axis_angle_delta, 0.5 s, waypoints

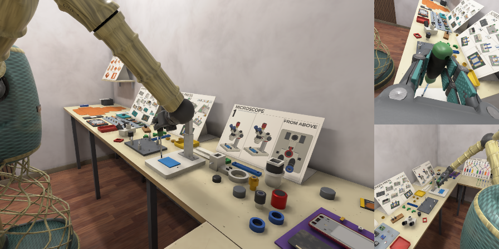R 697 -305 181, -5 92 -40, 100 7 3, 33. Base. Camera 461 -1110 393, 40 88 -25, 91 -41 2

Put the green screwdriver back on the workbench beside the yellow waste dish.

position: 0.4 6.1 2.2; rotation: -0.18 -0.87 0.46 39.4; gripper: 1.8
